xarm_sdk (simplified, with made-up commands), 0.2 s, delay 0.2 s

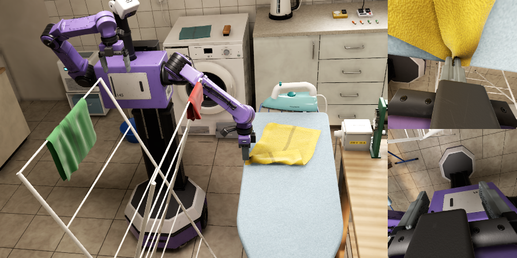R 283 30 1279, 0 0 -100, 0 -100 0, 94. L 400 579 899, 9 0 -100, 100 4 9, 3. Camera 1804 747 2028, -80 -22 -56, -18 98 -12
right.set_servo_cartesian([283.3, 30.1, 1279.2, -179.9, -0.1, -0.1])
right.set_gripper_position(850)
left.set_servo_cartesian([399.8, 578.9, 899.3, 174.8, 0.1, 92.1])
left.set_gripper_position(29)

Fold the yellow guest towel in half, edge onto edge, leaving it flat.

right.set_servo_cartesian([283.4, 30.2, 1279.2, -179.9, -0.1, -0.1])
left.set_servo_cartesian([392.9, 582.6, 922.2, 174.8, 0.8, 91.1])
left.set_gripper_position(25)
